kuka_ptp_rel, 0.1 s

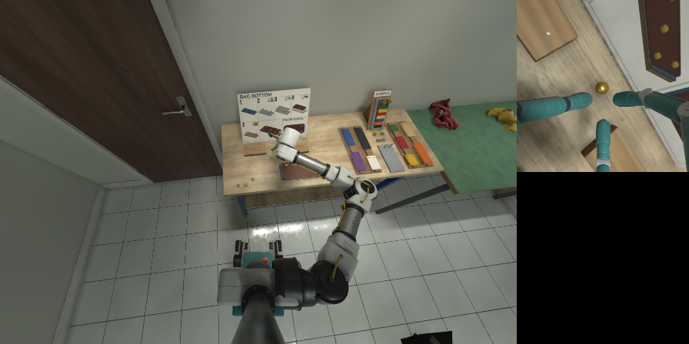R joints 83 39 -78 106 56 -81 120, 736 -126 905, 49 6 -87, 53 -81 24, 26, tips 0 -19 200, 16 10 200, -16 10 199. Torso joints 277. Base. Camera 126 -7 1781, 44 1 -90, 1 -100 0

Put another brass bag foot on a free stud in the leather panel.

PTP_REL {A1 1.29, A2 -2.71, A3 -0.49, A4 -5.79, A5 3.92, A6 -0.99, A7 -3.04}
GRIP(25.6)
